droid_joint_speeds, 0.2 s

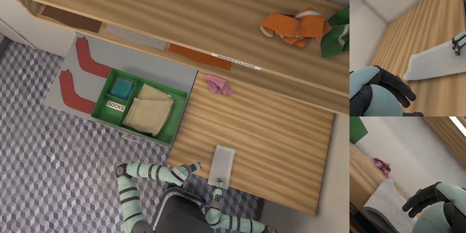R joints 52 40 -92 126 2 -119 140, 418 -71 785, 64 6 -77, 77 7 64, 42, tips 13 12 104, 18 67 105, 3 67 105. L joints 57 54 -36 129 88 -96 61, 451 107 922, 0 0 -100, -75 67 0, 18, tips 13 -24 104, 17 -55 105, 3 -55 105. Torso joints 190. Base. Camera 452 220 2073, 19 8 -98, 38 -93 0

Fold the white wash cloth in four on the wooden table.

[0.04, 0.01, 0.01, -0.02, 0.02, 0.04, 0.01, 0.48, 0.000, 0.000, 0.000, 0.000, 0.000, 0.000, 0.000, 0.000, 0.000, 0.00, 0.00, 0.00, 0.00, 0.00, 0.00, 0.00, 0.78, 0.000, 0.000, 0.000, 0.000, 0.000, 0.000, 0.000, 0.000, 0.000, 0.000, 0.000, 0.000, 0.00]
